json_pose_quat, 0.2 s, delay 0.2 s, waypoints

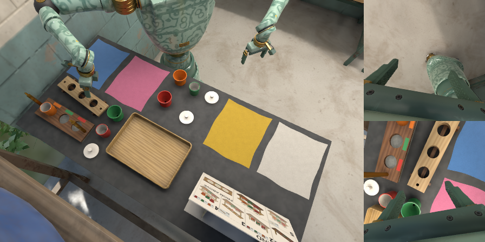R 265 -528 181, -8 -27 -96, -95 32 -2, 87. L 342 333 85, 0 0 -100, 0 -100 0, 110. Base. Camera 935 -290 1035, -37 12 -92, 35 93 -2
{"right": {"position": [0.265, -0.528, 0.181], "rotation": [0.112, 0.576, -0.805, 0.089], "gripper": 0.087}, "left": {"position": [0.342, 0.333, 0.085], "rotation": [0.000, -1.000, -0.001, 0.000], "gripper": 0.110}, "base": [0.000, 0.000, 0.000]}

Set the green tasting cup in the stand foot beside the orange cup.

{"right": {"position": [0.295, -0.437, 0.183], "rotation": [0.079, 0.543, -0.834, 0.054]}, "left": {"position": [0.343, 0.333, 0.085]}}
